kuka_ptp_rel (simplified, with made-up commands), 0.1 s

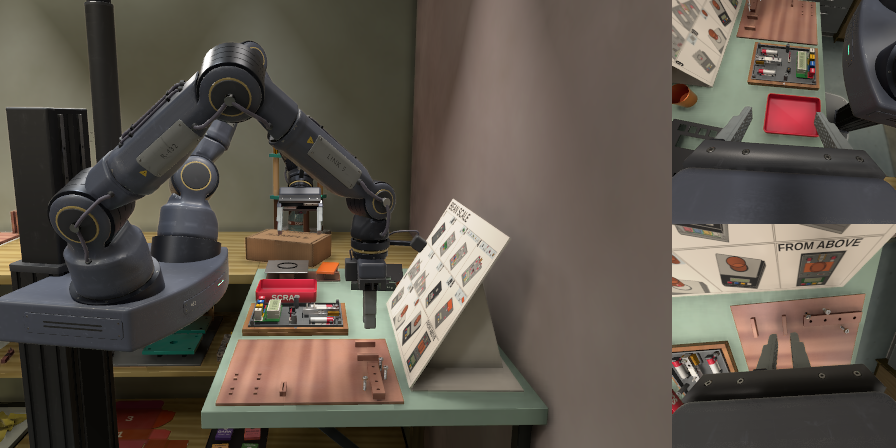R joints -6 53 12 87 -38 52 29, 522 -83 80, 1 0 -100, 20 -98 0, 18. L joints 29 16 -25 118 30 67 -151, 296 317 159, 14 -69 -71, -98 -20 0, 90. Torso joints 566. Base. Camera 616 -1023 443, -16 97 -19, 99 17 1

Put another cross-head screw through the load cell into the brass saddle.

R: PTP_REL {A1 2.58, A2 0.76, A3 0.06, A4 -2.34, A5 0.58, A6 0.96, A7 -3.64}
